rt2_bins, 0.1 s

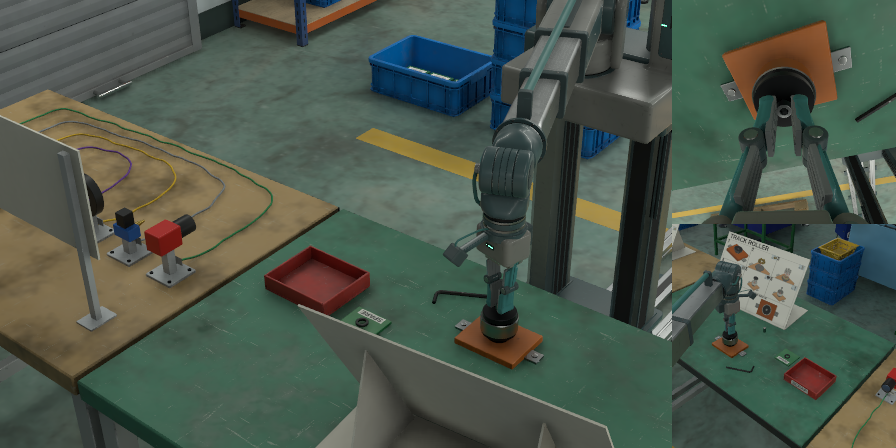R 810 294 85, 0 0 -100, -26 -96 0, 12. Base. Camera 1977 998 1077, -63 -56 -53, -64 76 -4

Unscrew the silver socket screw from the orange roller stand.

0 128 128 128 128 128 140 184 128 128 128
